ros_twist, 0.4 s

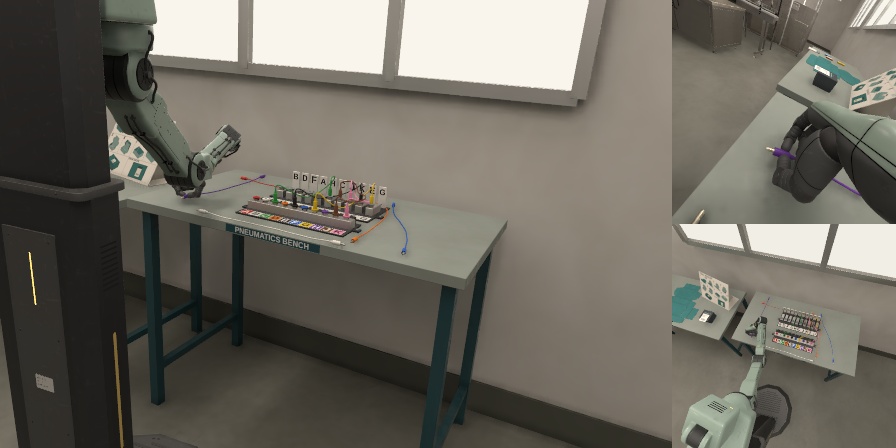R 654 243 875, -24 1 -97, 8 100 -1, 0, tips 22 42 128, 26 67 130, 8 52 82, -13 49 72. Base. Camera -873 -837 1400, 90 31 -31, 34 -94 7

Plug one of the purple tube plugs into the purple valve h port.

twist: {linear: {x: 0.007, y: 0.001, z: 0.126}, angular: {x: -0.30, y: -0.25, z: -0.22}}
gripper: {position: 0.000}
thumb: {thumb_x: 0.002, thumb_y: 0.009, thumb_z: -0.004}
index: {index_x: 0.000, index_y: -0.007, index_z: -0.004}
middle: {middle_x: 0.000, middle_y: 0.002, middle_z: -0.010}
ring: {ring_x: 0.000, ring_y: 0.003, ring_z: -0.010}
cmd_vel: {linear: {x: 0.000, y: 0.000}, angular: {z: 0.000}}
